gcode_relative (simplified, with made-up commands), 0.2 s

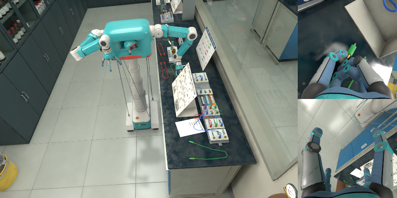R 401 -120 1290, 0 0 -100, 0 100 0, 126, tips 0 -73 123, 72 0 123, 0 72 123, -72 0 123. L 144 489 862, 70 9 -71, 70 11 71, 0, tips 0 -17 96, 8 0 124, 0 17 68, -16 0 123. Base. Camera 1650 225 2226, -67 -4 -74, 3 100 -8

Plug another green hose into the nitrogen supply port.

T2 M100 (index) 7.3 0.0 -0.3
T2 M100 (ring) 3.3 0.0 0.5
